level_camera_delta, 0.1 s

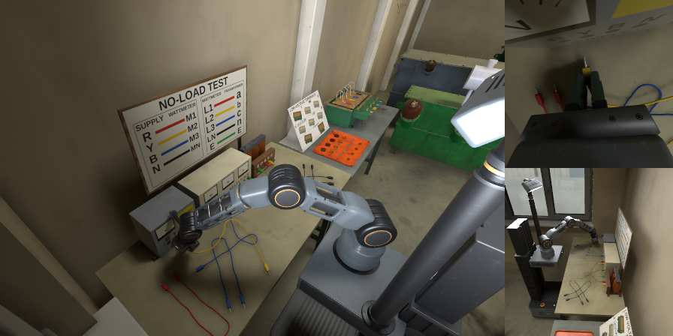R -243 809 540, -30 93 22, 61 1 79, 11. Base. Camera 872, 1 62 78, 100 -2 0

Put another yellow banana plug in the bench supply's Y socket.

R496505503500500500489 B500500500
